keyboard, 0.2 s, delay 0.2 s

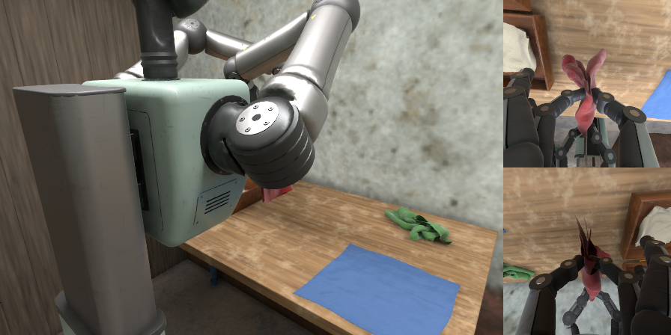R 29 315 948, 19 96 22, -76 1 65, 0, tips 0 -11 144, 23 77 145, 0 6 144, -23 77 145. L 89 310 1025, -8 99 -9, 76 0 -65, 0, tips 0 11 143, 23 -77 146, 0 -7 144, -23 -84 143. Base. Camera 520, -1 32 95, 100 2 0

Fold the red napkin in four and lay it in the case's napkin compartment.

R> a18 f1 w16 L> a18 w16 x1
